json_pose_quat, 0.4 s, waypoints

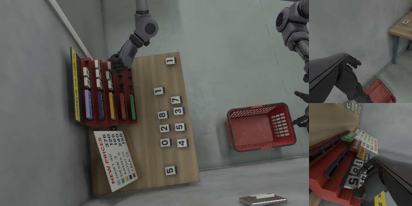R 235 -500 133, 25 -87 -42, 97 22 12, 20, tips 16 21 125, 22 69 126, 5 44 65, -12 42 58, -28 39 53. L 334 257 187, -17 -8 -98, -98 -10 18, 96, tips 15 12 123, 26 -105 124, 5 -106 125, -16 -106 122, -40 -102 103. Base. Camera 590 -262 1101, -22 -3 -98, -13 99 0
{"right": {"position": [0.235, -0.500, 0.133], "rotation": [0.452, 0.550, 0.637, -0.296], "gripper": 0.020, "thumb": [0.016, 0.021, 0.125], "index": [0.022, 0.069, 0.126], "middle": [0.005, 0.044, 0.065], "ring": [-0.012, 0.042, 0.058], "little": [-0.028, 0.039, 0.053]}, "left": {"position": [0.334, 0.257, 0.187], "rotation": [0.088, 0.741, -0.664, -0.036], "gripper": 0.096, "thumb": [0.015, 0.012, 0.123], "index": [0.026, -0.105, 0.124], "middle": [0.005, -0.106, 0.125], "ring": [-0.016, -0.106, 0.122], "little": [-0.040, -0.102, 0.103]}, "base": [0.000, 0.000, 0.000]}

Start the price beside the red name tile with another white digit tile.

{"right": {"position": [0.231, -0.484, 0.137], "rotation": [0.441, 0.554, 0.643, -0.292], "gripper": 0.029, "thumb": [0.016, 0.016, 0.125], "index": [0.023, 0.076, 0.126], "middle": [0.005, 0.044, 0.071], "ring": [-0.012, 0.041, 0.063], "little": [-0.028, 0.038, 0.057]}}
